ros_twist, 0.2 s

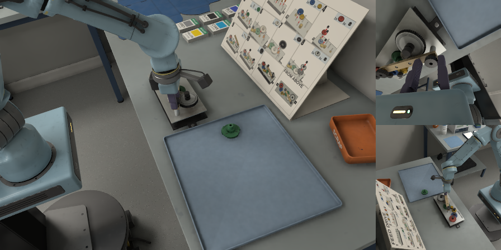R 505 -127 86, 1 0 -100, -45 -89 -1, 34. Base. Camera 396 -674 589, 16 67 -73, 92 -36 -12

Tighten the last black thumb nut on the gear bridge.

twist: {linear: {x: 0.006, y: 0.003, z: -0.001}, angular: {x: -0.02, y: 0.00, z: 0.01}}
gripper: {position: 0.016}
cmd_vel: {linear: {x: 0.000, y: 0.000}, angular: {z: 0.00}}
